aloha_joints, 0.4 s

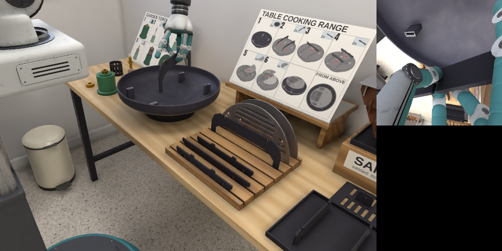R joints -15 46 89 -9 65 81, 566 99 225, -28 -22 -93, 49 -87 6, 2, tips 0 -8 146, 93 -31 144, 6 8 146, -6 8 146, -93 -31 144. Torso joints 837. Base. Camera -51 -716 568, 54 65 -53, 77 -63 1
[-0.260, 0.800, 1.553, -0.157, 1.133, 1.417, 0.01, 0.000, -0.008, 0.146, 0.093, -0.031, 0.144, 0.006, 0.008, 0.146, -0.006, 0.008, 0.146, -0.093, -0.031, 0.144, 0.837, 0.000, 0.000, 0.000]

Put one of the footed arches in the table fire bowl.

[-0.363, 0.917, 1.345, 0.005, 1.248, 1.734, 0.02, 0.000, 0.011, 0.132, 0.094, -0.031, 0.144, -0.005, -0.007, 0.134, 0.005, -0.006, 0.134, -0.094, -0.031, 0.144, 0.837, 0.000, 0.000, 0.000]
